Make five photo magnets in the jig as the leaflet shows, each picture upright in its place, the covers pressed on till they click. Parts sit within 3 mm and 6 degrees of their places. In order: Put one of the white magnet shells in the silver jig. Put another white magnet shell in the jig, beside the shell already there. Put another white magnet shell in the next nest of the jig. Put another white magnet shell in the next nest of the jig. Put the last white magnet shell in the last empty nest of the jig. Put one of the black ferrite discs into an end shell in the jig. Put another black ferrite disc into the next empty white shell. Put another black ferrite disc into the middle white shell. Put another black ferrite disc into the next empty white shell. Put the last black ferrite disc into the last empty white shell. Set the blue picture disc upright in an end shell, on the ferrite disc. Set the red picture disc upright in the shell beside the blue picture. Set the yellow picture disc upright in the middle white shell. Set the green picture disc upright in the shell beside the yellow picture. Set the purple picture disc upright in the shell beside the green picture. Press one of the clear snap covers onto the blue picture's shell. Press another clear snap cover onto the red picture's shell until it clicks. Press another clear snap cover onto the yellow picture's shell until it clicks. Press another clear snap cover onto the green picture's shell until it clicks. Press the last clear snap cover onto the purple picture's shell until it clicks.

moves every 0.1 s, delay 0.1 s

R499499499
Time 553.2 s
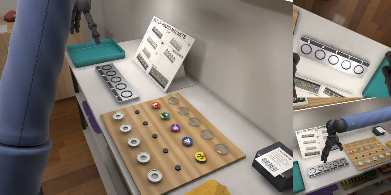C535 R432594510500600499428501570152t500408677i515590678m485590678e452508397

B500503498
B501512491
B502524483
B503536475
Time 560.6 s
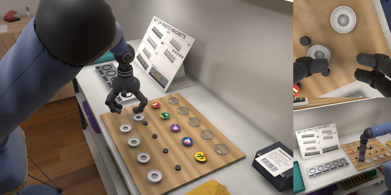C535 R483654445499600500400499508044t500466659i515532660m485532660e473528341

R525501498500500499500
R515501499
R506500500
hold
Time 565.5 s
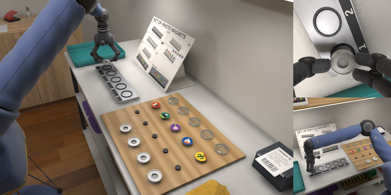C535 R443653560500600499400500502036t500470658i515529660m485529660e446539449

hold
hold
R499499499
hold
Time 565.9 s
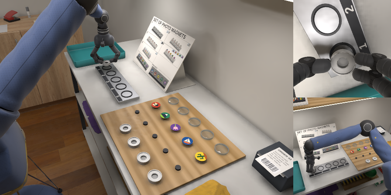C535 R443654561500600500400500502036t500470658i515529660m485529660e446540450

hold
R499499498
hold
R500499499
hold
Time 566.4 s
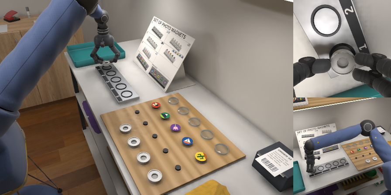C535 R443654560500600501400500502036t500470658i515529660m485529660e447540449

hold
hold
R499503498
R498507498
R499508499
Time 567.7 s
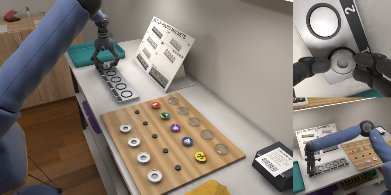C535 R443659560500600500400500502038t500469659i515529660m485529660e449542450

hold
hold
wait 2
R499490500
R500482497
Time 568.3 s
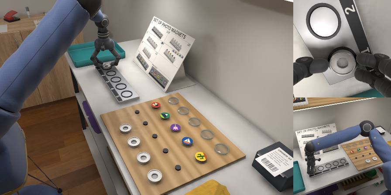C535 R443659560500600500400500502044t500466659i515532660m485532660e449542450

R504477484
R508477470
R512483458500501500500e518483463
R513491451e522485459
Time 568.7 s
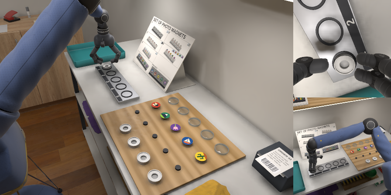C535 R445651553500600501400500502044t500466659i515532660m485532660e451537442

R514496447e526489456
R515498447e525493456
R514499448499501501500e523495456
R514499448e521495456
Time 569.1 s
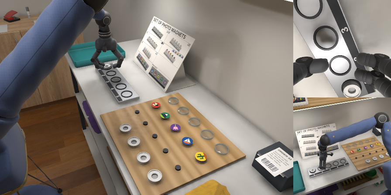C535 R451649530501600501400501503044t500466659i515532660m485532660e461531422

R514499448e518495456
R514499448499501500500
R514499448
R514499449e513498454
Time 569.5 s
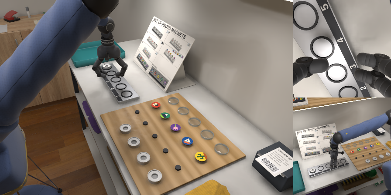C535 R457649507500600501400500504044t500466659i515532660m485532660e469528400

R513499449e509498454
R513499449499501500500e508499453
R514499449e508501453
R514499450e506502452
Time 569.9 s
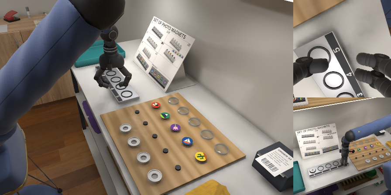C535 R464649484500600501400500505044t500466659i515532660m485532660e474527377

R513499449e504503451
R514499448499501500500e502504450
R514499448e500505450
R514499449e498507450
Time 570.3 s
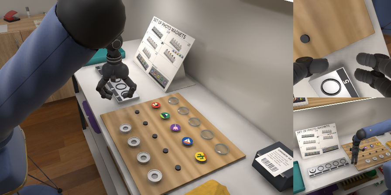C535 R470649461500600501400500506044t500466659i515532660m485532660e476528354

R514499450e497509450
R514500451499501499500e496510452
R512505454e497512457
R510509462499501500500e498513465
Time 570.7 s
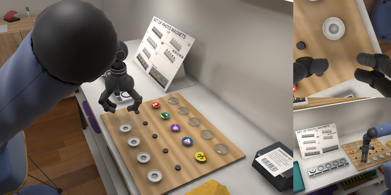C535 R477649438500600501400500507044t500466659i515532660m485532660e474532330

R506512478e503512482
R502512491
R499507499
hold
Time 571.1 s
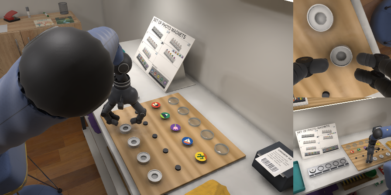C535 R480654426500600501400500507044t500466659i515532660m485532660e474537320

hold
hold
hold
hold
R499499501
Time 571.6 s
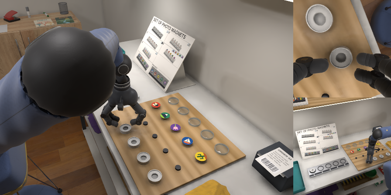C535 R480655426500600500400500508044t500466659i515532660m485532660e474537321

R499499502
hold
hold
hold
R500507499
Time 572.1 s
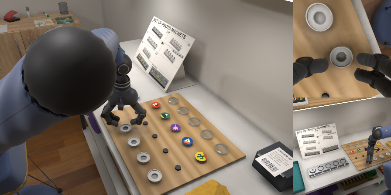C535 R480655427500600500400500508044t500466659i515532660m485532660e475537321

R502515499
R502514500
R500507500
R498502500
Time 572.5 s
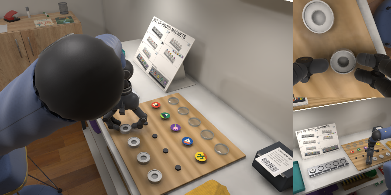C535 R481661427500600500400500507044t500466659i515532660m485532660e477539322

hold
hold
Rt500501500i500496500m500496500
Rt500502500i500495500m500495500
Rt500507500i500495500m500495500
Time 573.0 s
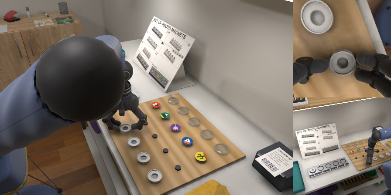C535 R480661426500600500400500507043t500466659i515532660m485532660e478540322

Rt500502500i500500499m500499500
Rt500503499i500499499m500499499
Rt500503499i500497499m500497499
Rt500503499
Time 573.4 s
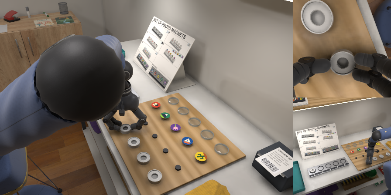C535 R480661426500600500400500507037t500470658i515529659m485529660e478540322

Rm500497499
Rt500504499
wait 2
R499491501
R499482503e492492499
R495476513
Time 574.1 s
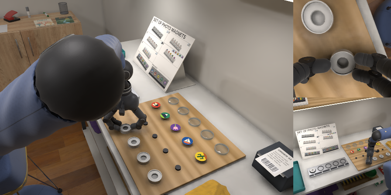C535 R481660426500600500400500507036t500470659i515529660m485528660e477539322

R491475526
R489481539
R487489548e503487546
R486495551500499500500e503489550
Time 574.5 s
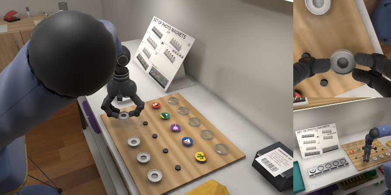C535 R478650437500600500400500508036t500470659i515529660m485528660e475533331

R485497551e504494549
R486498549e504498547
R486498550501499500500e502499548
R485499551e501500548
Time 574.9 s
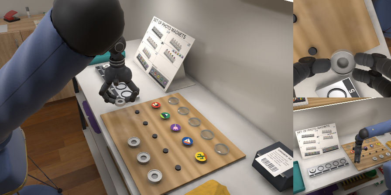C535 R473649459500600499400500507036t500470659i515529660m485528660e476528354

R485499550e499501547
R486499549501499500500e498502546
R486499550e496503547
R486499550e494503547
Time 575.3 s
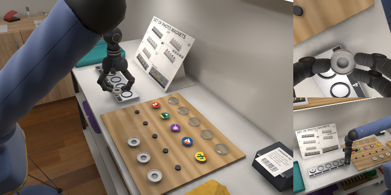C535 R467649482500600499400500505036t500470659i515529660m485528660e475527376

R485499549
R485499550501499500500
R486499551
R486499550e485505546
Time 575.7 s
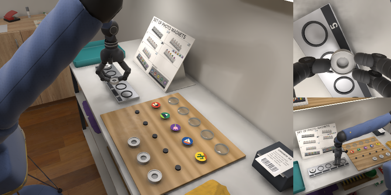C535 R461649504500600500400500504036t500470659i515529660m485528660e471529398

R486499550501499499500
R486499549
R486501550
R488506544
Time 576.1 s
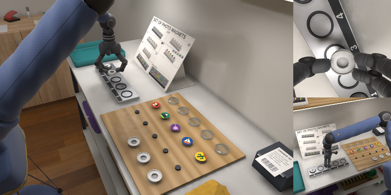C535 R455649526500600500400500503036t500470659i515529660m485528660e463531419

R490511535500499500500e487512534
R494513521
R496512509
R499507502
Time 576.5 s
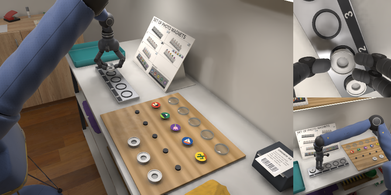C535 R451654542500600499400500502036t500470659i515529660m485528660e457536434

hold
hold
hold
hold
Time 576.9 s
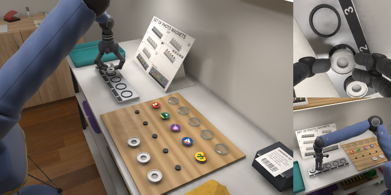C535 R451656543500600500400500502036t500470659i515529660m485528660e458537435

hold
R499500499
hold
R499499499
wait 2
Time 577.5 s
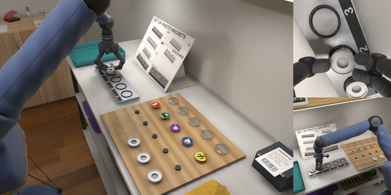C535 R451656542500600500400500502036t500470659i515529660m485528660e458537434

R499500500
R499502501
R499504501
R499505500
R499505499
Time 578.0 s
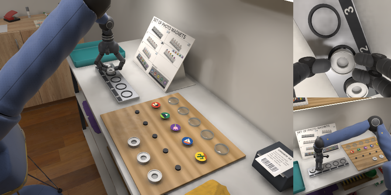C535 R451657542500600500400500502036t500470659i515529660m485528660e459538435

R500504500t500503499m500498500
Rt500501500i500499500m500499500
R499500500t500499500i500501500m500501500
Rt500497500i500503500m500502500
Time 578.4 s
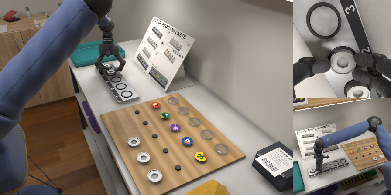C535 R452659542500600500400500502036t500470659i515528660m485528661e460539435

Rt500496500i500504500m500504500
hold
hold
hold
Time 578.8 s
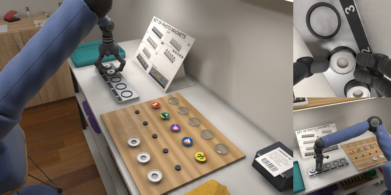C535 R452659542500600500400500502043t500466659i515532660m485532661e460539435

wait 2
R499490500
R500481497
R503477484
R507479469e508485469
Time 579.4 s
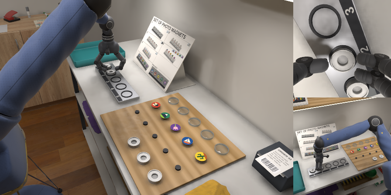C535 R452656542500600500400500503044t500466659i515532660m485532661e459537434

R512485457e514486459
R514492450e519490454
R515497447500501500500e521494452
R515498447e520495452
